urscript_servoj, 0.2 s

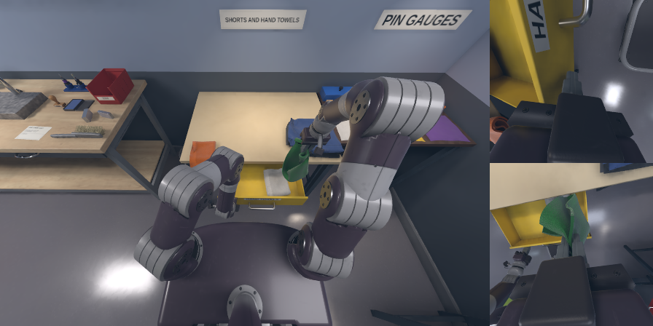R joints 13 25 -1 112 7 36 -18, 459 -265 1035, 14 4 -99, 1 -100 -4, 10. L joints -30 50 56 95 9 -46 -82, 326 62 713, 42 -11 -90, -87 22 -44, 0. Torso joints 730. Base. Head 0 56. Camera 10 -2 1593, 56 0 -83, 0 -100 0
servoj([0.2227, 0.4419, -0.0207, 1.9552, 0.1159, 0.6367, -0.3147]) # right
rq_move(229) # right
servoj([-0.5283, 0.8650, 0.9859, 1.6556, 0.1602, -0.8085, -1.4301]) # left
rq_move(255) # left
set_torso([0.730])
set_base([0.000, 0.000, 0.0000])
set_head([0.0016, 0.9786])

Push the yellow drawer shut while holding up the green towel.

servoj([0.2183, 0.4421, -0.0214, 1.9542, 0.1047, 0.6367, -0.3022]) # right
rq_move(240) # right
servoj([-0.4696, 0.8949, 0.9561, 1.5881, 0.1649, -0.8185, -1.4709]) # left
rq_move(254) # left
